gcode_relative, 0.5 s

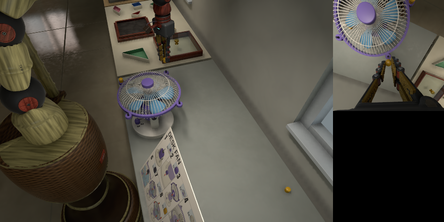R 457 402 1074, 0 0 -100, -70 71 -1, 17. Base. Camera 569 -473 1684, -9 66 -75, 100 9 -5

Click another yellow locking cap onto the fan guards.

G91 G1 X0.0 Y-0.7 Z-13.8 A0.0 B0.0 C0.0 S7.1
